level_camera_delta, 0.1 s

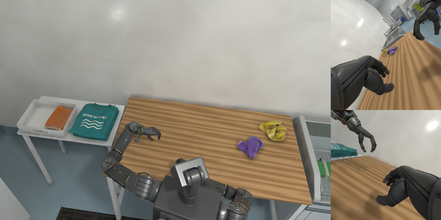R 122 1483 939, -39 86 33, 11 -31 94, 36, tips 13 15 104, 18 63 105, 3 63 105, -11 64 102, -23 65 92. L -17 1440 1120, 33 94 7, -92 34 -18, 24, tips 12 -21 104, 18 -58 105, 3 -58 105, -11 -58 102, -23 -60 92. Base. Camera 1651, 2 72 69, 100 -3 0

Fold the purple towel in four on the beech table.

R502501501500500500499t500500500i500500500m500500500r500500500l500500500 L502500501500500500500t500500500i500500500m500500500r500501500l500500500 B514442504
